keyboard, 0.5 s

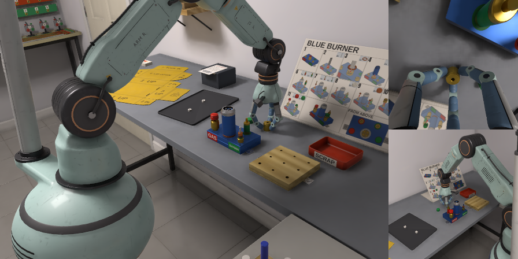R 198 524 993, -1 100 0, -52 0 86, 26, tips 0 -22 146, 18 10 147, -18 10 146. Base. Camera 1404, -4 46 88, 100 9 0

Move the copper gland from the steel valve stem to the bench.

> r10 z7 index 1 1 0 middle -1 0 0
